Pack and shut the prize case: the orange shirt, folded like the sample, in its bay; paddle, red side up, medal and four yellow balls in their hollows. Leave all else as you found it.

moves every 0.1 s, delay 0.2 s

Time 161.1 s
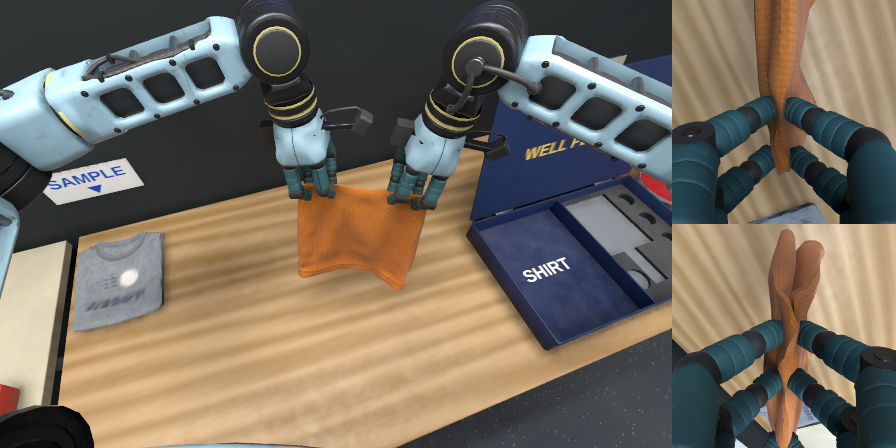C555 R526595330483598502490500400002t520494630i519512631m481509632r481492632e598554286 L494595333517598498489500401000t518506631i519490632m481490631r481509630e415554304 E506554

B501450518
B501445520
B502441521
B502438522
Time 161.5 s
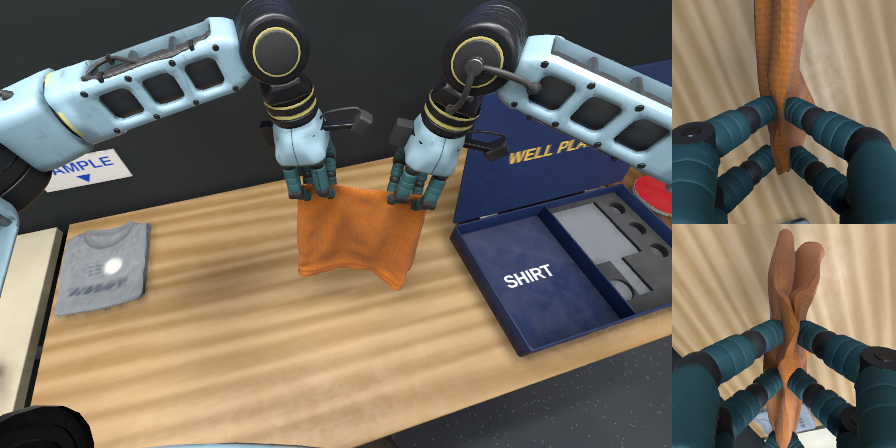C555 R526595330483599502490500400002t520494630i519512631m481509632r481492632e596554285 L494595333517598498489500401000t518506631i519490632m481490631r481509630e413554305 E506554

B502436522
B502433524
B502431525
B502430525
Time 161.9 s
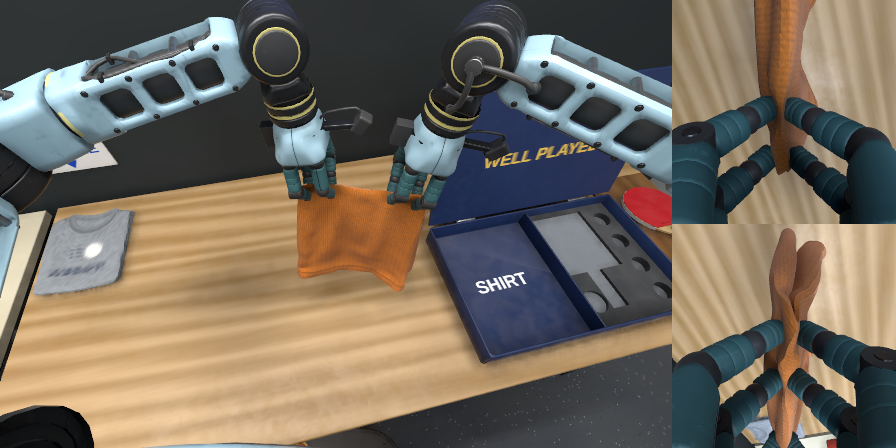C555 R526595330483598502490500400002t520494630i519512631m481509632r481492632e595554285 L494595333517598498489500401000t518506631i519490632m481490631r481509630e412554305 E506554

B503429525
L500499499500499500500 B503428525
B502428526
B502429525
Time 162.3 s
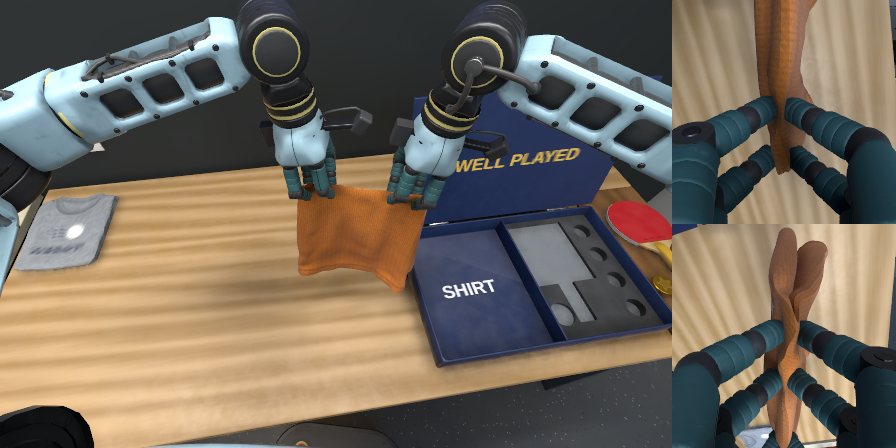C554 R526595330483598502490500400002t520494630i519512631m481509632r481492632e595554285 L494595333517598498489500401000t518506631i519490632m481490631r481509630e412554305 E506554

B502430525
B502431524
B502433524
B503435523
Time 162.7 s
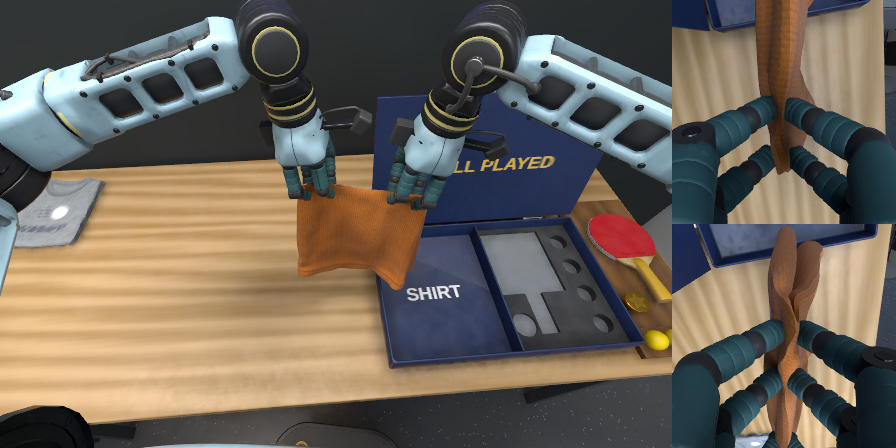C554 R526595330483598502490500400001t520494630i519512631m481509632r481492632e594554285 L493595333517598498490500401000t518506631i519490632m481490631r481509630e412554305 E506554

B502438522
B502441521
B501445520
L499499498 B501449518
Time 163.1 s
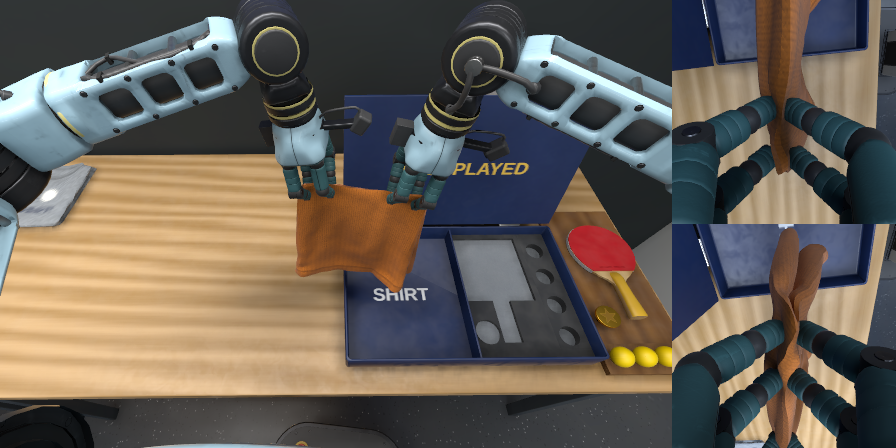C555 R526595330483598502490500400001t520494630i519512631m481509632r481492632e595554285 L493595333517599498490500401000t518506631i519490632m481490631r481509630e412554305 E506554

B501454516
B501459515
B501464513
B501468511
